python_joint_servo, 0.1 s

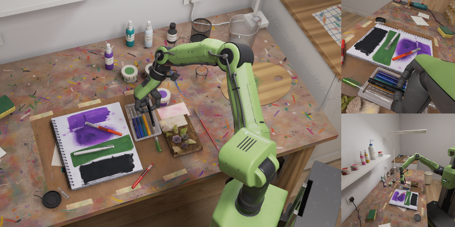R joints -41 134 83 52 114, 496 -352 61, -30 16 -94, 75 64 -13, 0, tips 17 35 106, 19 56 108, 7 44 68, -10 42 60. Torso joints 464. Camera 46 714 1582, 20 -57 -80, -91 -40 6
arm.servo_j([-0.715, 2.330, 1.455, 0.902, 1.992])
arm.gripper.move(0.000)
arm.move_thumb(0.017, 0.035, 0.106)
arm.move_index(0.019, 0.056, 0.108)
arm.move_middle(0.007, 0.044, 0.068)
arm.move_ring(-0.010, 0.042, 0.060)
torso.move(0.464)

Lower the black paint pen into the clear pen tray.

arm.servo_j([-0.703, 2.332, 1.452, 0.915, 2.000])
arm.move_thumb(0.018, 0.037, 0.105)
arm.move_index(0.019, 0.054, 0.107)
arm.move_middle(0.007, 0.044, 0.067)
arm.move_ring(-0.010, 0.042, 0.059)
torso.move(0.447)
